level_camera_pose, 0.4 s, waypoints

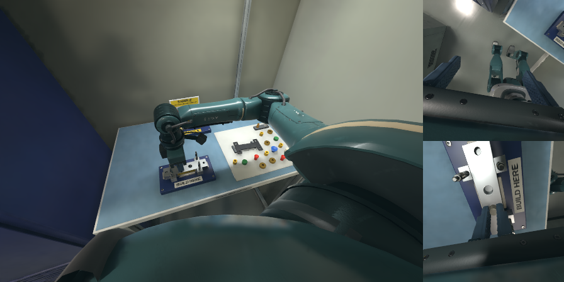R -112 423 290, 0 100 1, 29 1 -96, 12. L -332 142 20, 0 100 0, 82 0 57, 110. Base. Head -34 46. Camera 478, 0 71 70, 100 0 0
R472606323500600501529501404012 L417535255500600500582500557110 B500500500 E500500

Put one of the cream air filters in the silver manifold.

R472607323500600501529501404000 E501500
